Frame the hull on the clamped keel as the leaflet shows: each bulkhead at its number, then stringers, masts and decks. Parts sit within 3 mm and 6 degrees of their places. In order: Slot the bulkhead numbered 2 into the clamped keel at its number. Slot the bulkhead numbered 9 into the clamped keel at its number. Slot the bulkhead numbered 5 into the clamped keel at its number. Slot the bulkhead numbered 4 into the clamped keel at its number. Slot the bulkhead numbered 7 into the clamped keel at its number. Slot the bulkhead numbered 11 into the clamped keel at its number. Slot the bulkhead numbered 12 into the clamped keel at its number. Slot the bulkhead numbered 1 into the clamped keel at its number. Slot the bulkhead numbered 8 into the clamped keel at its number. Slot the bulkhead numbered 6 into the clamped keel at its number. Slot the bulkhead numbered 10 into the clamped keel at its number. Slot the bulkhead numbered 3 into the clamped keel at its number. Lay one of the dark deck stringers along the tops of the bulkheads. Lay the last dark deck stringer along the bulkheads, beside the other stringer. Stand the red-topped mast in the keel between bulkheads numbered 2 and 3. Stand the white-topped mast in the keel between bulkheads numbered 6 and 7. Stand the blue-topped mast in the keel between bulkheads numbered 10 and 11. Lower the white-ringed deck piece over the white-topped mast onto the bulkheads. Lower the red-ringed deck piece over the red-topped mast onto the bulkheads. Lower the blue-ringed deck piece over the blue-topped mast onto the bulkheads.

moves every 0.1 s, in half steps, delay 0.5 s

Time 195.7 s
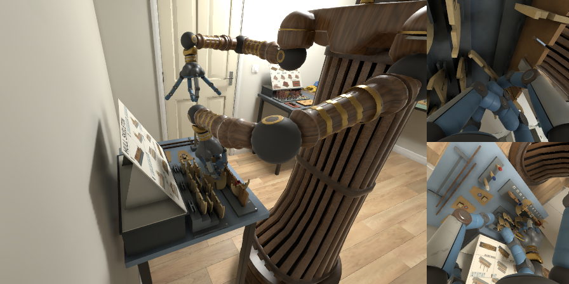C530 R479584511512596473538471412026t500477679i646500658m500523679r357500660e546521601 L512643427534593487523506597011t500510669i475500613m500480679r515500651e540555348

L505506493t500500501
L505508495t500499498
L506508497t500500499
Lt500501499
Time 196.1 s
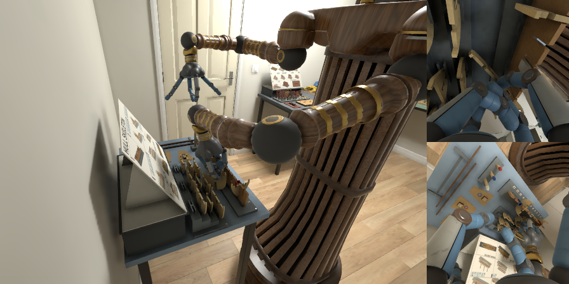C530 R479584511512596473538471412026t500477679i646500658m500523679r357500660e546521601 L512643426534593487523506597012t500511670i475500613m500480679r515500651e540555347

Lt500500498
Lt500499498
Lt500498498
Lt500498498
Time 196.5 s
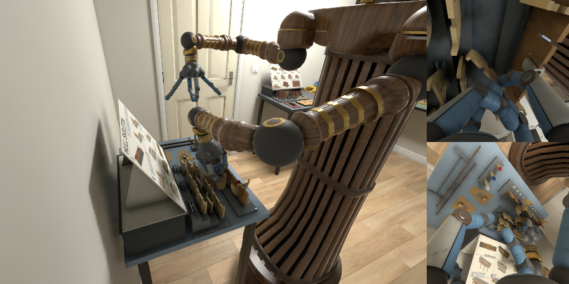C530 R479584511512596473538471412026t500477679i646500658m500523679r357500660e546521601 L513645425534593487523505597012t500511671i475500613m500480679r515500651e541556346

Lm500506499
hold
Lm500506500
Lm500507498
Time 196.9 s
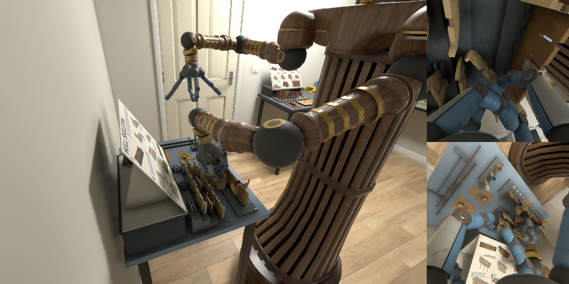C530 R479584511512596473538471412026t500477679i646500658m500523679r357500660e546521601 L513645425534593487523506597011t500511669i475500613m500480679r515500651e541557346

Lt500500499m500508498
Lt500501499m500508497
Lt500502499m500509497
Lm500511495
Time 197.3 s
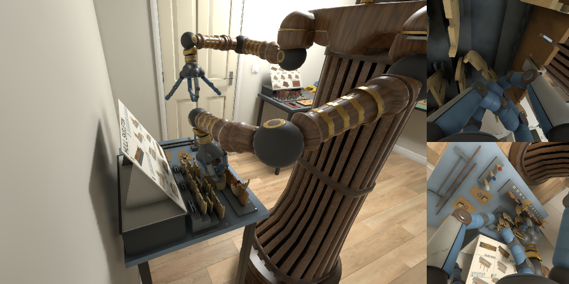C530 R479584511512596473538471412026t500477679i646500658m500523679r357500660e546521601 L513645425534593487523506597005t500509667i475500613m500484678r515500651e541556346

Lt500499497m500512493
Lt500494495m500513492
Lt500490493m501513491
hold
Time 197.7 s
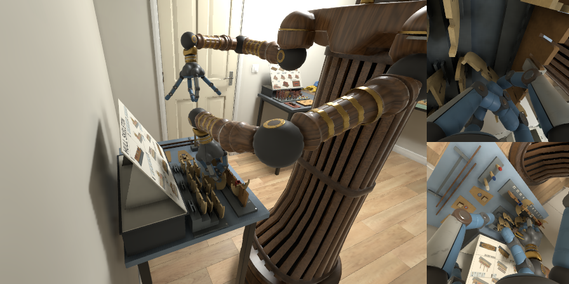C530 R479584511512596473538471412026t500477679i646500658m500523679r357500660e546521601 L513645425534593487523506597003t500511667i475500613m500489678r515500651e541556346

Lt500497504m501506496r504500497
Lt500496505m501510493r506501495
Lt500496505m501513491r507501494
Lt500498504m502513492r506501495
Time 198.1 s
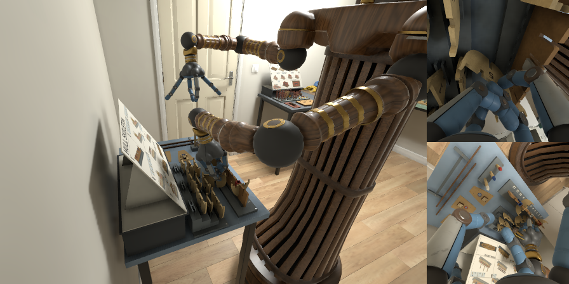C530 R479584511512596473538471412026t500477679i646500658m500523679r357500660e546521601 L513645425534593487523506597000t500512665i475500613m500493676r515500651e541556346

Lt500496497m503513492r503500498
L502498502t500507501m504513491r502500498
L503494506
L503484508
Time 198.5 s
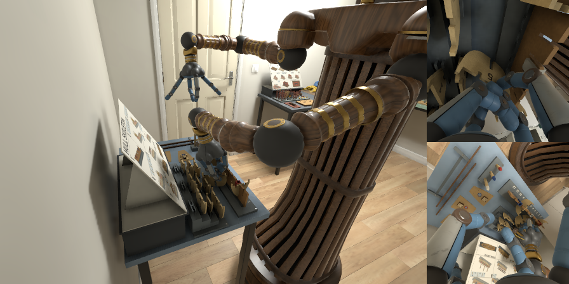C530 R479584511512596473538471412026t500477679i646500658m500523679r357500660e546521601 L513645425534593487523506597000t500509670i475500613m499491677r516500651e541556346

L503476506t500498498m497503500r502500498
L502472502t500495497m493501501
L502468500t500494496m491502501
L502460500t500494496m492502499e492474501
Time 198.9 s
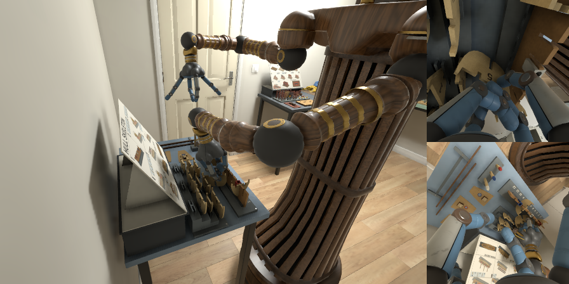C530 R479584511512596473538471412026t500477679i646500658m500523679r357500660e546522601 L513645425534593487523505597001t500514673i475500613m501494675r516500651e541556347

L502454500t500494496m497504498e490472504
L502448500t500495496m503505496
L502444500500500498500
L502442500
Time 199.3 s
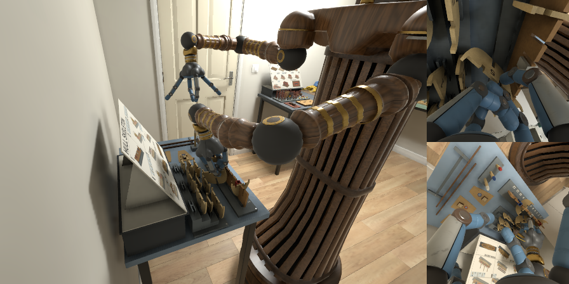C530 R479584511512596473538471412026t500477679i646500658m500523679r357500660e546521601 L513640427534593487523506597001t500517673i475500613m499496675r515500651e540554346

L504444499t500496496m509504497
L502452500m510506495e494470501
L502460500t500495496m510507495e491460506
L504476499t500494495m507510493e493470505
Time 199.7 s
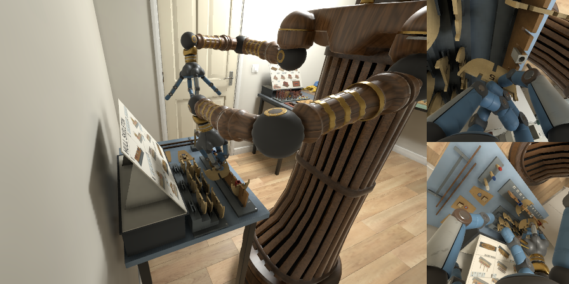C530 R479584511512596473538471412026t500477679i646500658m500523679r357500660e546522601 L513630427534593487523506597000t500514670i475500613m494495676r515500651e539548345

Lt500493495m503512492
Lt500492494m497512492
hold
hold
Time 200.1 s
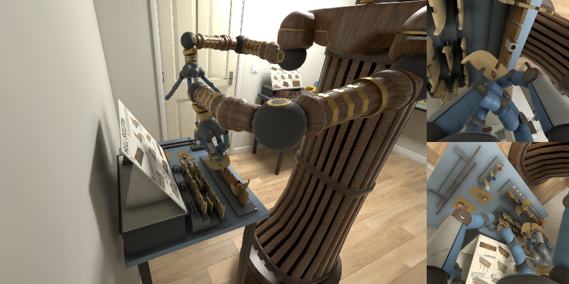C530 R479584511512596473538471412026t500477679i646500658m500523679r357500660e546522601 L513618427534593487523505597000t500512668i475500613m502494676r515500651e538541344

L504498499502506502500t500499502m493504498
L504498499502516502500t500498501m490507497
L504498499505524503500t500494495m490510495
L504498499507532505500t500498498m491511494
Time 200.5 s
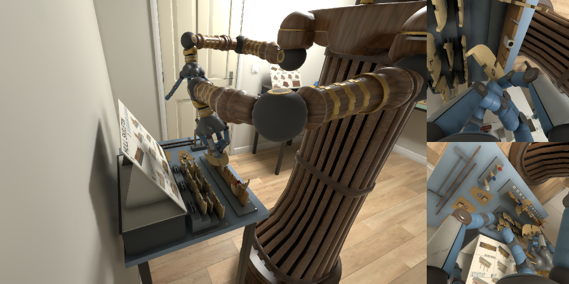C530 R479584511512596473538471412026t500477679i646500658m500523679r357500660e546522601 L513617427534593487523506597000t500511668i475500613m505494675r515500651e538539344

L506498499507536505500t500501499m496513492
L506500499507536505500t500502499m501513491e498492502
L506500499509536505500
L506498499509538505500
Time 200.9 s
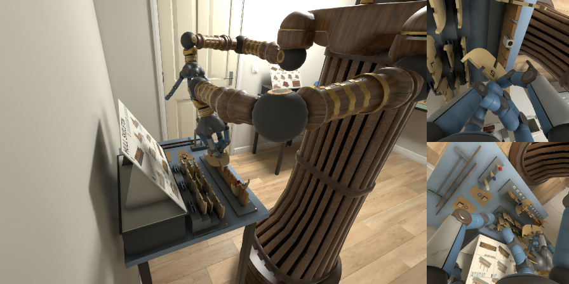C530 R479584511512596473538471412026t500477679i646500658m500523679r357500660e546522601 L513617427533593485531504595000t500512670i475500613m498493676r515500651e538539345

L508500499507538505500
L506500499507538505500
L506500499507536505500e501494496
L506498499509536503500
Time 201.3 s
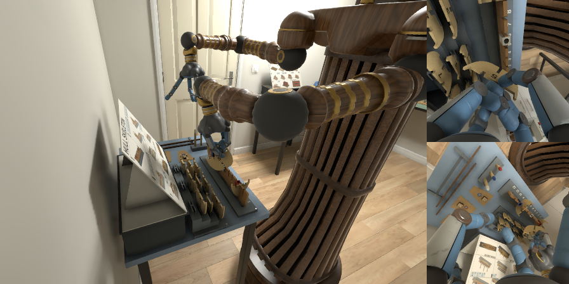C530 R479584511512596473538471412026t500477679i646500658m500523679r357500660e546521601 L513617427525595483555501584000t500516670i475500613m493498674r515500651e538538343

L506498499509538503500
L508500499509538505500
L508502499507536505500e506496487
L508500499507536505500e506494487
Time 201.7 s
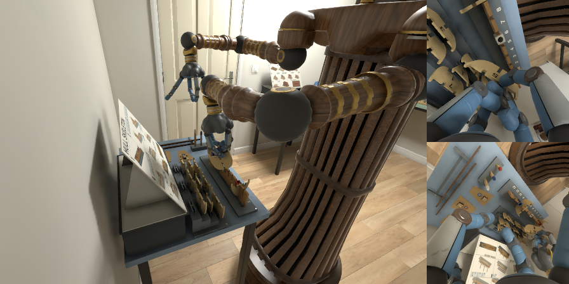C530 R479584511512596473538471412026t500477679i646500658m500523679r357500660e546521601 L514617427517597482577499564000t500517669i475500613m493499673r515500651e539537342

L506500499509536505500e508496485
L506500499509538505500
L506500499507538505500
L508500499507536505500
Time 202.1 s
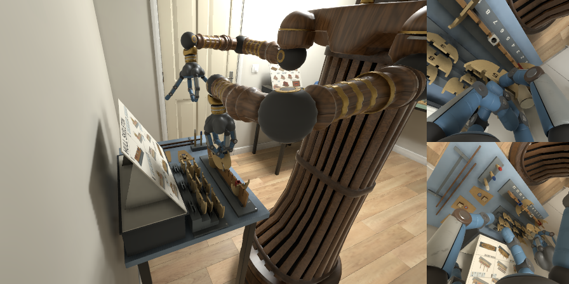C530 R479584511512596473538471412026t500477679i646500658m500523679r357500660e546521601 L514617427509598485592498540000t500517669i475500613m493499673r515500651e541537339

L508500499509536505500
L508500499509538503500e511500482
L508500497509538503500e513498480
L506500497509536505500e513500482
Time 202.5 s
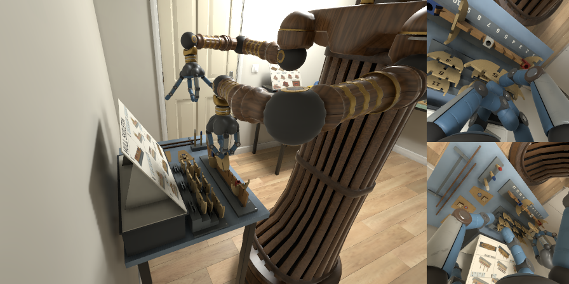C530 R479584511512596473538471412026t500477679i646500658m500523679r357500660e546522601 L515618427502599489599500512000t500516669i475500613m494499673r515500651e542536335

L508502499509536505500
L508502499509538505500
L508502499509538505500
L508502497507536505500
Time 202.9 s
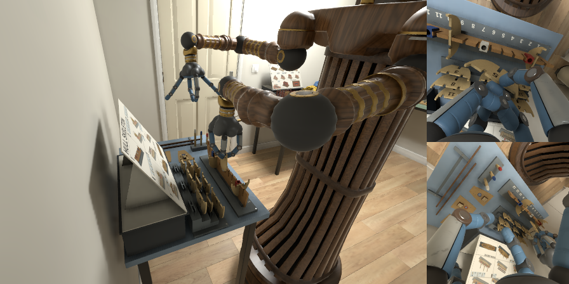C530 R479584511512596473538471412026t500477679i646500658m500523679r357500660e546522601 L516618427497600495599502483000t500517669i475500613m494499673r515500651e545536330

L510502496507536505500e515498479
L510502498509536505500
L508502499509536505500
L508502499507534503500
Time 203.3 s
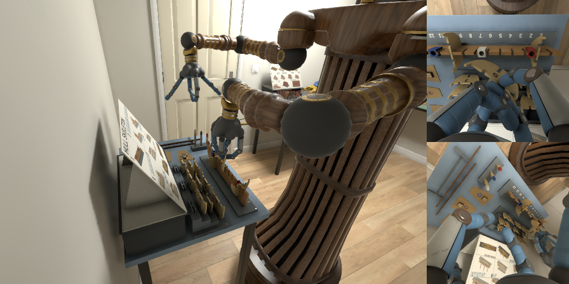C530 R479584511512596473538471412026t500477679i646500658m500523679r357500660e546522601 L516619427493600503590507456000t500517670i475500613m494499673r515500651e549537324

L508510499507526503500
L506518499504516501500
L504512499
hold
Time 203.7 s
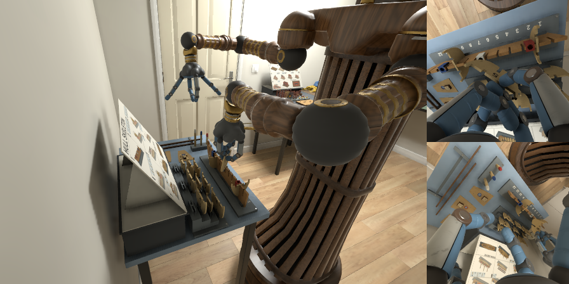C530 R479584511512596473538471412026t500477679i646500658m500523679r357500660e546522601 L518619427492599511574513434000t500517669i475500613m494499673r515500651e553538319

L504500499
hold
hold
L502496500500502500500
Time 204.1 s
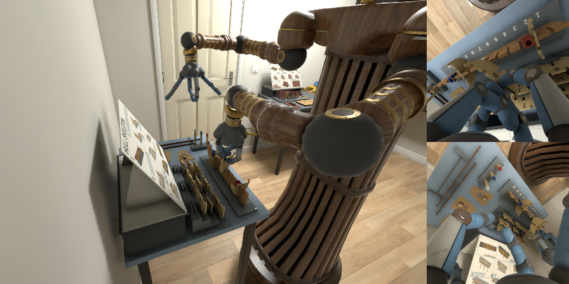C530 R479584511512596473538471412026t500477679i646500658m500523679r357500660e546522601 L519622427493599516561517423000t500517669i475500613m494499673r515500651e555540318

L502492500500506498500
L502492502499514494500
L503492504498522490500e485486517
L503494504498526486500
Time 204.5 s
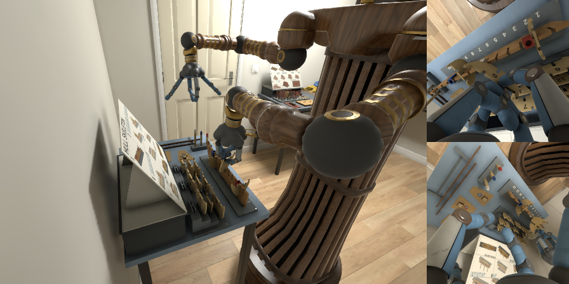C530 R479584511512596473538471412026t500477679i646500658m500523679r357500660e546522601 L519622427493599515561517423000t500517669i475500613m494499672r515500651e555540318

L503496504497530484500
L503498506497532484500
L503498506497532484500
L505498505497532484500
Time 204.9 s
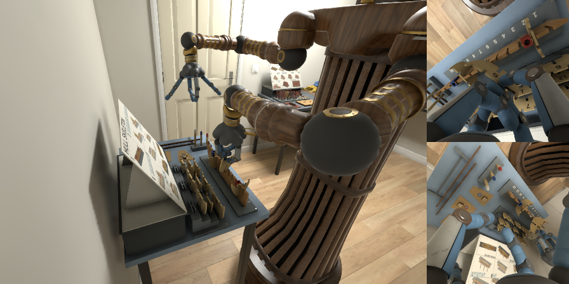C530 R479584511512596473538471412026t500477679i646500658m500523679r357500660e546522601 L519621428498599515554514417000t500517670i475500613m494499672r515500651e553538319

L505500505498530486500e477496532
L505500505498526488500
L503498504498520490500
L502498502499514492500
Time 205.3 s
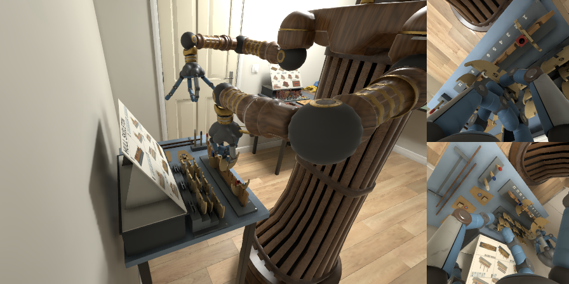C530 R479584511512596473538471412026t500477679i646500658m500523679r357500660e546522601 L520621429514598511534506406000t500517670i475500613m494499672r515500651e549538325

R504498497 L504500499497510494500
hold
L502498500500502500500
hold
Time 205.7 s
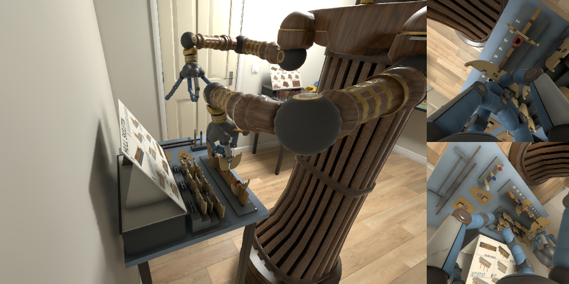C530 R479584511512596473538471412026t500477679i646500658m500523679r357500660e546522601 L520621430525597506515503401000t500517670i475500613m494499672r515500651e545537331

hold
L504504497504498499500
L502508498506496497500
L502510498506496497500
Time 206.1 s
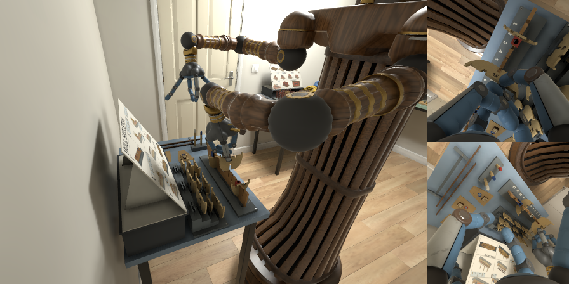C530 R479584511512596473538471412026t500477679i646500658m500523679r357500660e546522601 L520621430528596504510501401000t500517670i475500613m494499672r515500651e544538333

L502510498506496497500
L502512498
L504514499
L504518499
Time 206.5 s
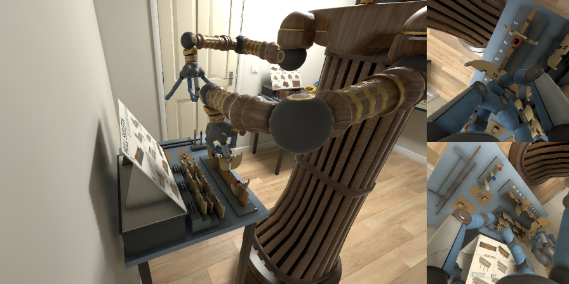C530 R479584511512596473538471412026t500477679i646500658m500523679r357500660e546522601 L520622430529596506511503401000t500517670i475500613m494499672r515500651e545539332

L502522500
L502524498e497506507
L504522497e497504507
L504512499e499506504
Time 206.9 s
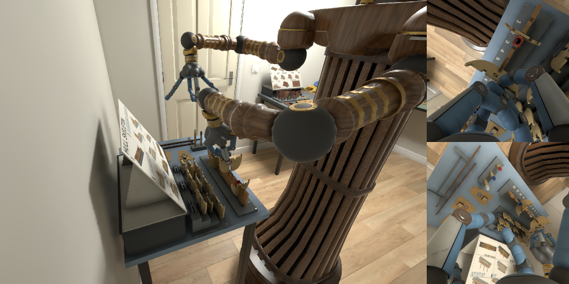C530 R479584511512596473538471412026t500477679i646500658m500523679r357500660e546522601 L520625430530595509513506401000t500517669i475500613m494499672r515500651e546542331

L502502500500500502500e499506504
L502498500
hold
hold
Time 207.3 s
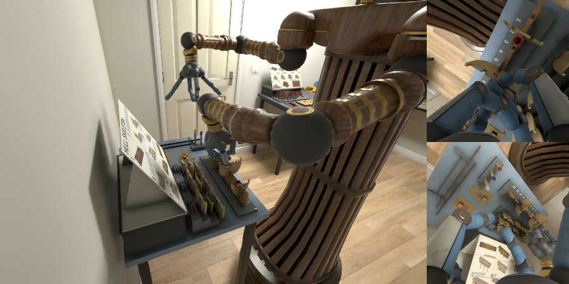C530 R479584511512596473538471412026t500477679i646500658m500523679r357500660e546522601 L520630430530595509513505401000t500517670i475500613m494499672r515500651e546544331

L502504500
L502508500
L504510499
L504510499498500500500
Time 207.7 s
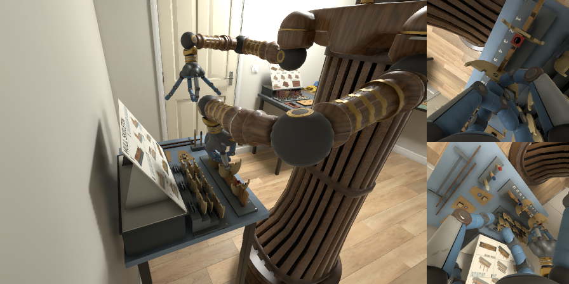C530 R479584511512596473538471412026t500477679i646500658m500523679r357500660e546522601 L520630430529595509513506401000t500517670i475500613m494499672r515500651e546545331

L502510500
L502510500
L504510499
L504510499
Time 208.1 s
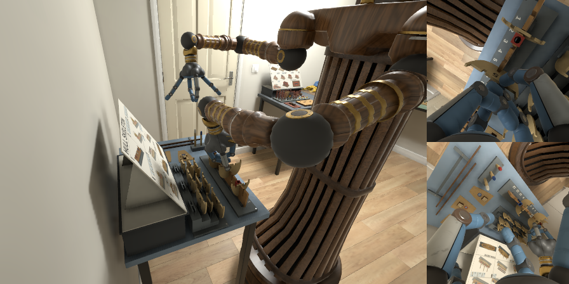C530 R479584511512596473538471412026t500477679i646500658m500523679r357500660e546522601 L520632430529595509513506401000t500517670i475500613m494499672r515500651e546546332

L502510498
L502508498
L504508499
L504510499
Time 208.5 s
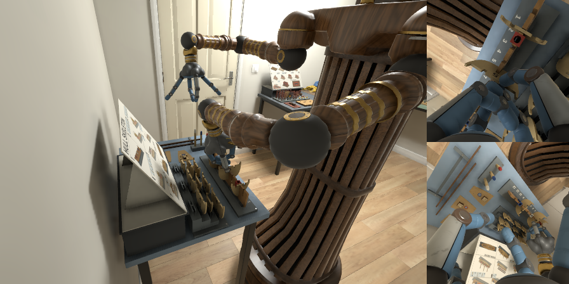C530 R479584511512596473538471412026t500477679i646500658m500523679r357500660e546522601 L520635430530595508513505401000t500517670i475500613m494499672r515500651e546547332

L502510500
L502510500
L502510500
L502506500
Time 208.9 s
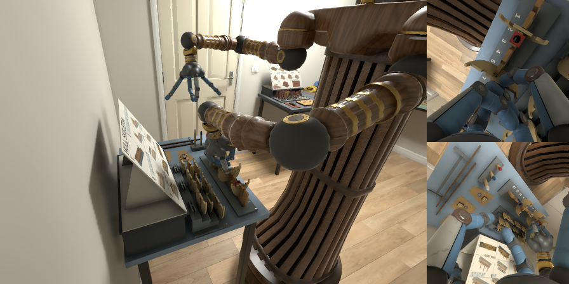C530 R479584511512596473538471412026t500477679i646500658m500523679r357500660e546522601 L520637430530595508513505401000t500517670i475500613m494499672r515500651e546549333

hold
hold
Lt500494497m504498502
Lt500510502m503492506
